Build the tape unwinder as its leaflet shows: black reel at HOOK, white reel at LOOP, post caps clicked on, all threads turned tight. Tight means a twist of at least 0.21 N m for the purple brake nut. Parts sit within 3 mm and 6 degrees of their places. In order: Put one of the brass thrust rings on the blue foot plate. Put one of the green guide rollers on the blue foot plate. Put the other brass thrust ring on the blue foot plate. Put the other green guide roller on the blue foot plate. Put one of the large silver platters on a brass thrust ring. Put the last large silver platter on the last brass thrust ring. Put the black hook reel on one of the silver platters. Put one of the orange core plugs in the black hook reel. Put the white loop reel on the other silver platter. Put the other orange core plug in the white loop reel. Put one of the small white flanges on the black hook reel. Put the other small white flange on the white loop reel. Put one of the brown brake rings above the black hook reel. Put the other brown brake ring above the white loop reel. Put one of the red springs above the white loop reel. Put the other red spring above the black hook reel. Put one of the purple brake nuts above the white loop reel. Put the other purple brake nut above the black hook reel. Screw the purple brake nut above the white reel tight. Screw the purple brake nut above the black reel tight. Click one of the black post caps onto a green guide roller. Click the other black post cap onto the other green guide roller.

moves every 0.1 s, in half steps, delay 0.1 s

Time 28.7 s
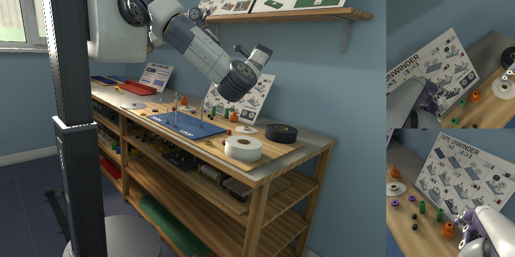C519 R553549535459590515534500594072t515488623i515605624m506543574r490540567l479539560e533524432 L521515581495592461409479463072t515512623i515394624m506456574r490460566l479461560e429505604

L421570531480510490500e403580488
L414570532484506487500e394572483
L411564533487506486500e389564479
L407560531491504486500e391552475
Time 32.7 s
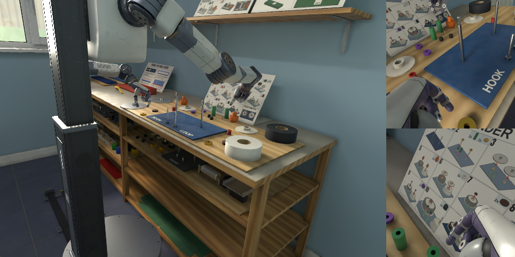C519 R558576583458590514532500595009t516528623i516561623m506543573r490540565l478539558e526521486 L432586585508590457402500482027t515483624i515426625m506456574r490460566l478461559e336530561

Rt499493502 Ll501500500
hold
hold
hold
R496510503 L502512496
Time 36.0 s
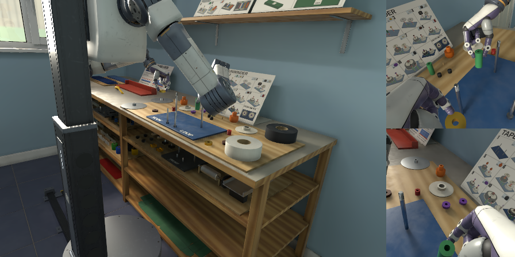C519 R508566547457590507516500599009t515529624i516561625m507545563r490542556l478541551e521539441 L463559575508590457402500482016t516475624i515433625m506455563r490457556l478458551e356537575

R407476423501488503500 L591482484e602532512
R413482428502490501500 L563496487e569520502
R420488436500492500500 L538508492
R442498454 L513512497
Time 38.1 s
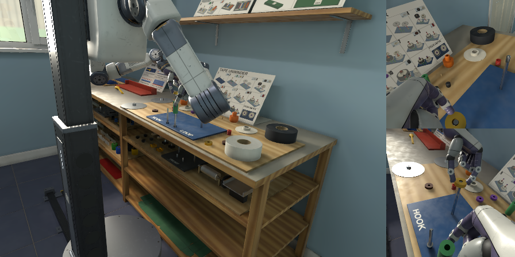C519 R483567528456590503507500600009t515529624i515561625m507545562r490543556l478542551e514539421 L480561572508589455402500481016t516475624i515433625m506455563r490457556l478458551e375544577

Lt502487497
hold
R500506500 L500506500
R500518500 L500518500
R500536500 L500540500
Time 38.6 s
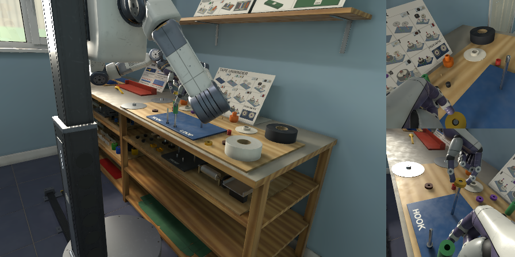C519 R483567528457590504507500600009t515529624i515561625m507545562r490543556l478542551e514539421 L480561572508589455402500481016t516475624i515433625m506455563r490457556l478458551e375545577

R500552500 L500564500
R500558500 L501582498
R500554500 L500590500
R500540500 L500586500
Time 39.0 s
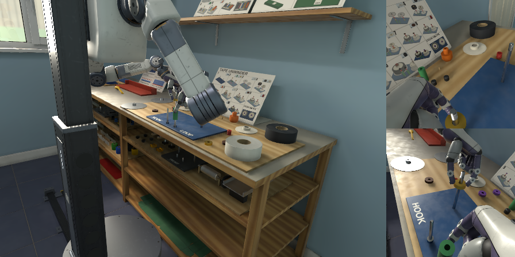C519 R483577528456590503507500600009t515529624i515561625m507545562r490543556l478542551e511541420 L480574572508589455402500482016t516475624i515433625m506455563r490457556l478458551e374547572

R500526500 L500576500
R500512500t500507498i501493498 L500562500
Rt500499500i500499500 L499548502
Rt500498500i500502500 L500534500
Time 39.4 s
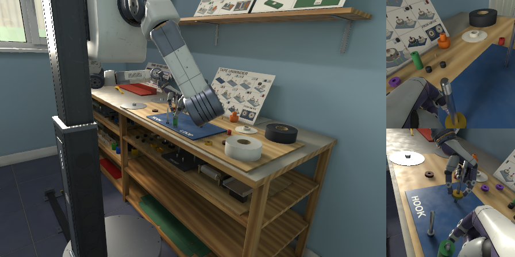C519 R483582528456590503507500600009t515529624i515561625m507545562r490543556l478542551e510541420 L480587572508589455402499482016t516475624i515433625m506455563r490457556l478458551e373548569

Rt500496500i500504500 L498524499
R500490500t500493500i500509500m500500502r500499502l500499501 L500514500t501493499i501507499
R500474500t500495500m500499507r500496503l501497503 L500504500t499500500i500501500
R508450493t500498500m500500507r500499505l501498505 Lt500502500i500498500
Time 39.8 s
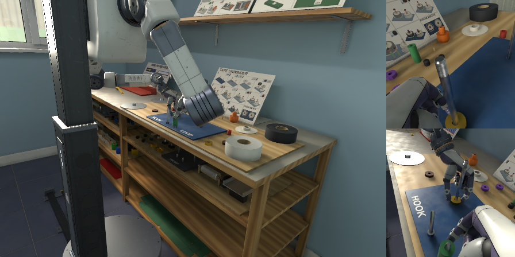C519 R483581528456590503507500600016t515524624i515566626m507545563r490543556l478541551e510541420 L480593572508589455402500481016t517475625i515433625m506455563r490457556l478458551e374549568

R524428481t500501500i500501500m500500506r500499504 Lt500504500i500496500
R546424459t500494500i500506500m500500505r500501505l500500502 L500492500t500506500i500493500m500501503r500501502l500501501
R566438437t500494500m500499504l500500502 L501478498t499506500m500501507r500503503l501503503e499500497
R580468424r500500503 L504458509500502500500t499503500m500502507r500502506l501502505
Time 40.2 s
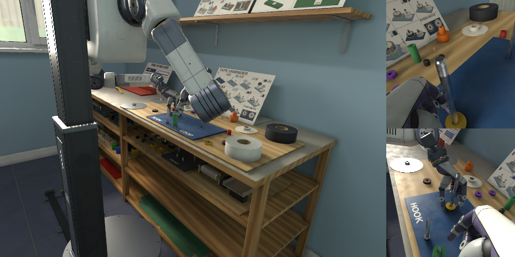C519 R489568522457590504508500600025t515519624i515574626m507544572r490541563l479539556e517532413 L480592572508589455402500481024t516481625i515427625m506456564r490458557l478459552e374549568

R587500419l500500502 L510442528m500500506
R589528420r500500502 L522440558500506500500t499494499i500503500m500500505r500500506l500500505
R588546422r500499501l500500502 L535458585500508500500t500489498i501508499m500499502r500500503l500500503
R585552422r500499501 L547474601500512500500t500497500i500502500m500500502r500500503l500500503
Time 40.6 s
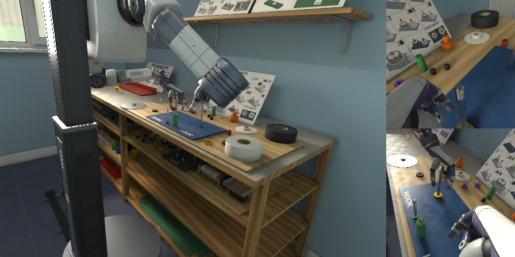C519 R504567509457590504507499600029t515516624i515577626m507543574r490541565l478539558e521520401 L482583577508589455401500483025t515481625i515426625m506457572r490460563l479461557e376547573

R585552422 L560480601500512500500t500494499i500506499m500500499r500499500l501500500
R580548424 L573480590502514501500t500503501i500498501m500500501r500500501l500500501
R573548425 L587480576503514499500
R553546442 L598480558503514499500t500504501l500500501
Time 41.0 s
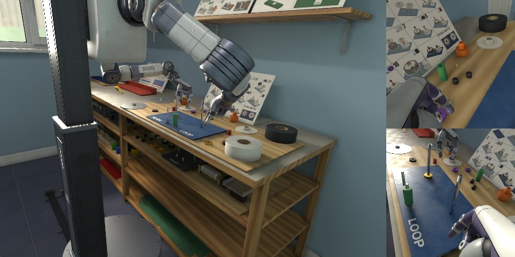C519 R522578492456590504508500600029t515516624i515577626m507543574r490540566l478539559e520509392 L495578598503589455400500493017t515476624i515430625m507457573r490460566l479461559e399540586

R525540465 L606482539503512499500
R505528487500500500500 L612482519502512501500
R497514496 L615484503503510499500
L609492489503510499500
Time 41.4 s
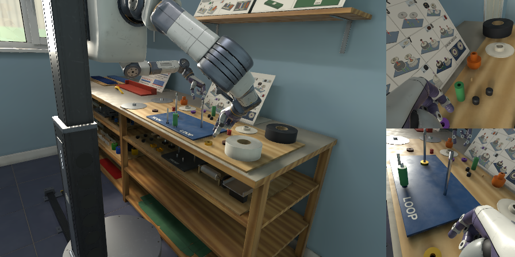C519 R527585485456590504508500600029t515516624i515577626m507543574r490540566l478539560e519510391 L513574605500589455400500501021t515478625i516428626m506457574r490460566l479461560e419533589

L599504479503508499500
L572514474502506501500
L541522476
L514520487
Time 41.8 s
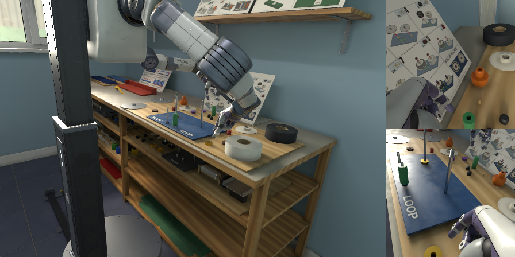C519 R527585485456590504508500600029t515516624i515577626m507543574r490540566l478539560e518510391 L534575601496590456400500508021t515478625i516428626m506457574r490460566l479461560e443520585

L503512495501500498500
hold
hold
hold
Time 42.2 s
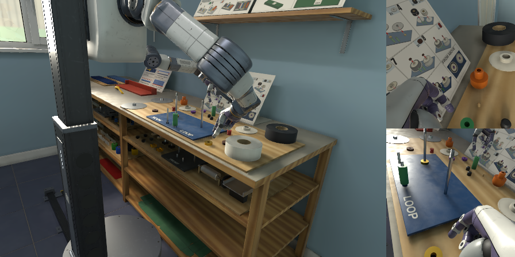C519 R527585485456590504508500600029t515516624i515577626m507543574r490540566l478539560e518510391 L534577599497590456400500508021t515478625i516428626m506457574r490460566l479461560e444520584

R494514499 L500512496
R488528501 L499524488
R481538502499500502500 L499534484
R483538502 L499536484
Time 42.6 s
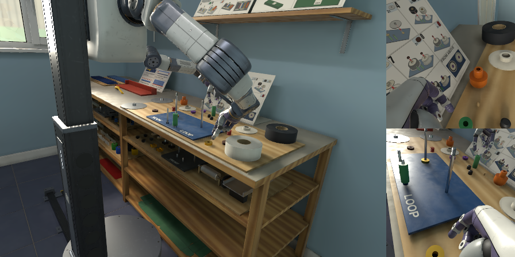C519 R525589485456590504508500600029t515516624i515577626m507543574r490540566l478539560e517513392 L534580598497590456400500508021t515478625i516428626m506457574r490460566l479461560e444521583

R484534501 L498532486
R488528501 L497526487
R491520500 L500516491
R496512500t500506500i500493500 L501510494t500493500i500507500
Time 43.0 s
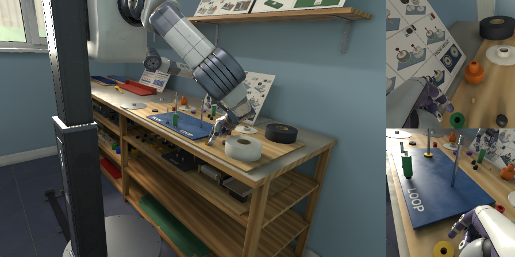C519 R523594486456590503508500600029t515516624i515577626m507543574r490540566l478539560e516516393 L534585596497590456400500508021t515478625i516428626m506457574r490460566l479461560e444522581

R496506500t500502500i500497499 L502506496t500496499i500503499
Rt500508499i500492498m500500499r500500499l501500499 L501504498t500491498i500508498m500500499r500500499l500500499
R497506501t500514498i501488498m500500497r500500497l501500497 Lt500495500i500505500m500500501r500500501l501500500
R497506501t501516498i502487498 Lt500498501i500502501r500500501
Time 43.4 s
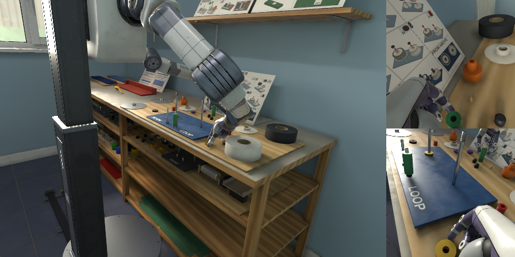C519 R522595486456590503508500600024t515518624i515572625m507543573r490540566l479539559e515517393 L534587595497590456400500508013t515473624i516433625m507457574r490460566l479461560e445522580

Rt500513498i501490498m500500497r500500497l501500497 Lt500501500i500500499m500500501r500499500
Rt500514497i501489497m500500497r500500497 L499500502t501494498i501505498m500500498r500500497l500499498
Rm500500497r500500497l501501498 L500490500t501488496i501510496m500500497l500500497
R499502502t499514497m500500497r500500497l500500498 L500474500i501510497m500500497r500500497
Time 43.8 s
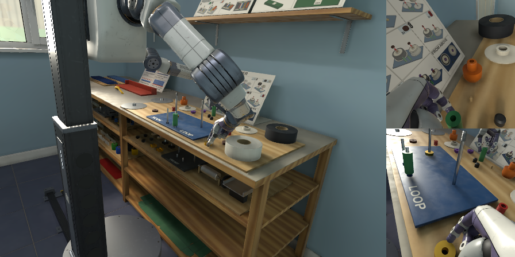C519 R522596485456590503508501600017t517523624i516567624m507543569r491540562l479539556e515517393 L534587595497590456400500508011t515471624i516435625m507457574r490459565l479461559e445523580

R497492501m500500497r500500497l500500498 L492450494t500488497i501512497m500500497r500500497l501500497
R498478504500502500500m500500497l500500498 L480434483t500491498i501509498m500500497r500500497
R498452508500504500500t500512498i501491498m500500497r499501498l500501498 L455440461t500492498i501508498m500500497r500500497l501499498
R497430514500506500500t501506499i500496499m500501498 L433456443t501490497i502510497m500500497r500500497l500500498
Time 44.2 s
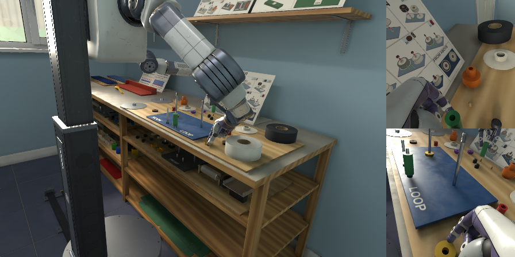C519 R522594486456590503508500600016t515524624i515567624m507543565r491540559l479539553e516516392 L533578593497590456400500508009t515470624i515436625m507457570r490460561l479461555e438527582

R494412529500508500500t502505499r500502499l500501499 L418470428t501488497i502511497m500500497l500500498
R492404546500510500500t502507499i501494499m500501500r500502500l500501500 L413474424m500500497r500499497l500500498
R493404562500514500500t501508499i501492499r500502499 L413478424i502512497m500500497l500499498
R491408570500516500500t501510498i502490498m500501500l500501500 L413480424
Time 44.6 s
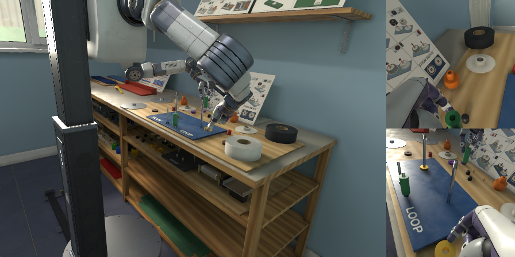C519 R521576493456590506514501599017t516524624i515568625m507544564r490542557l479541552e521508391 L516571579497590457400501507008t515470624i516436625m507456565r490459558l479460552e414541581

R488420579502516501500t501511498i502489498l500501499 L413478424m500499498r499499499l500499499
R485432589502516501500t501512497i502488497m500500499 L410478422
R485448598500514500500t501513497i502487496 L412478423
R484458604500514500500t501515497i502486496 L412478423r500498499l500499500
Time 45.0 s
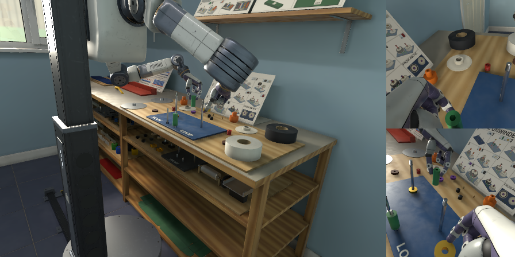C519 R519562506457590510524500597017t516524624i515567625m507545563r490543556l478542551e523512397 L501567566497590457400501507009t515470624i516436625m507456563r490458557l478459551e400545578

R487470599500512500500 L413480424
R486482587500512500500 L413480424
R491496561 L420486429499502502500
R493510535500504500500t500506498i500496499r500501499 L429492436
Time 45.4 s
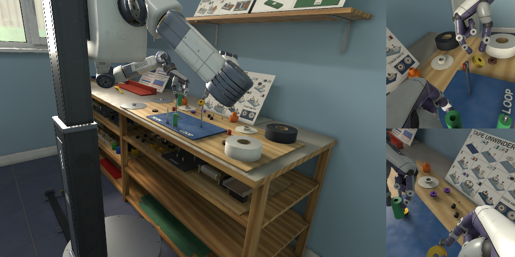C519 R516556526458590514532500595001t516535622i517556622m507545563r490543556l478542551e526525414 L484563551497590457400501507009t515470624i516436625m507455563r490457556l478458551e384547574

R498512512t498490503i498510504m499499509r500498507l501498506 L450502454
L473506475
Ri498509503 Lt501489497i500510497
Rm500500502 Lt501494498i500506498
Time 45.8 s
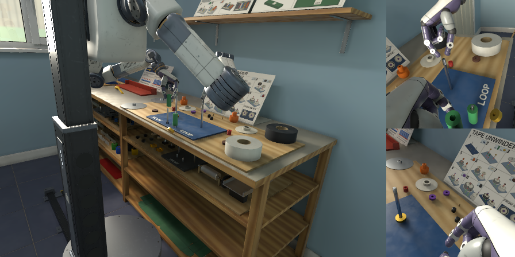C519 R515557530458590514533501594006t515531624i516562625m506543569r490541562l479540556e525528419 L473562541497590457400500508009t515470624i516436625m507455563r490457556l478458551e374547571

R502500501m500500502r500500502l500500502 Lt501496499i500504499
R500500500m500500502 L500500500m500500501r500501501
Rm500500502r500500502 Lt500495499l501501501
Rm500500502l500499501 Li501505499m500500502r500501501
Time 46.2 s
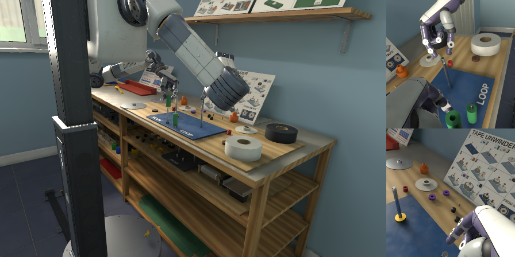C519 R515557530458590514533501594011t515528625i515565626m506543572r490541565l479540558e525528419 L473562541496590456400500508010t516471624i515436625m507455563r490457556l478458551e373547571

hold
L500500500
hold
hold
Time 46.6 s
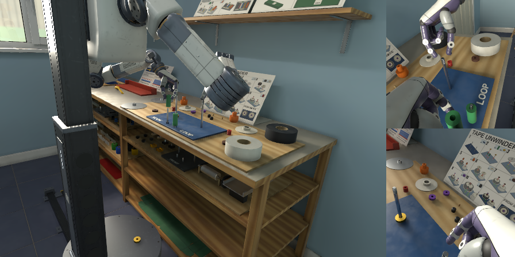C519 R515557530458590514533500594011t515528625i515565626m506543574r490541566l478539559e525528419 L473562541496590456400500508010t516471624i515436625m507456565r490458557l479459552e373547571

R506488497t500493500i500507500 L498502499501500498500
R513480489500498500500t500489500i500512500 L496504498500500496500
R525492461500494500500 L495504497500500496500
R529516432500490500500 L495504497500500496500
